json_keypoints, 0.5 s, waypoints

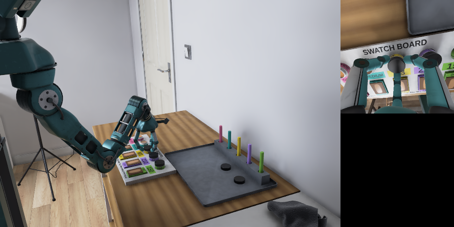R 468 248 41, 0 1 -100, -63 -78 -1, 39, tips 0 -28 151, 22 13 151, -26 15 152. Base. Camera 170 -941 618, 31 89 -32, 94 -34 -6
{"arm": {"points": [467.0, 246.8, 161.1, 486.1, 270.6, 41.4, 449.0, 225.0, 40.8], "thumb": [0.0, -27.9, 151.4], "index": [21.8, 12.6, 151.0], "middle": [-26.0, 15.0, 151.7]}, "base": [0.0, 0.0, 0.000]}

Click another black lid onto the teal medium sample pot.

{"arm": {"points": [494.7, 205.8, 203.3, 520.9, 235.2, 83.6, 469.3, 177.7, 83.1], "thumb": [0.0, -36.8, 152.5], "index": [31.6, 18.1, 152.1], "middle": [-32.4, 19.2, 151.8]}, "base": [0.1, 0.0, 0.000]}
